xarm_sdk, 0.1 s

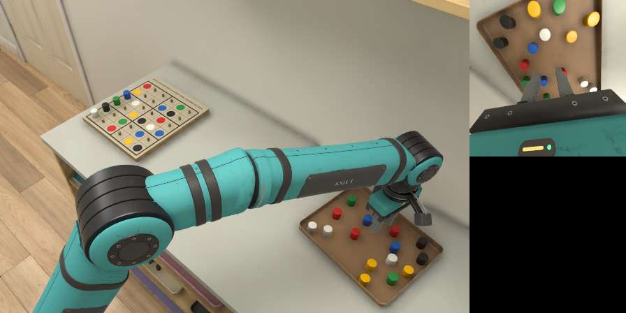R 914 -63 80, 0 0 -100, -100 -9 0, 30. Camera 364 -394 886, 31 61 -73, 89 -45 0
arm.set_servo_cartesian([914.0, -63.3, 80.1, 180.0, 0.2, -85.1])
arm.set_gripper_position(235)

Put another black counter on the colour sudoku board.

arm.set_servo_cartesian([954.2, -121.6, 73.5, 179.9, 0.2, -84.6])
